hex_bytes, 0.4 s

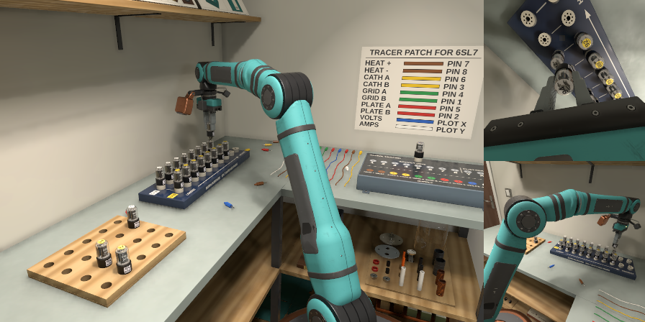R -140 342 1444, 0 100 -1, 69 0 -73, 28. Base. Camera 514, 0 33 95, 100 2 0

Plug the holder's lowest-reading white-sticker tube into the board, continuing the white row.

9D46CC7FF7FF80982FFFF800800800
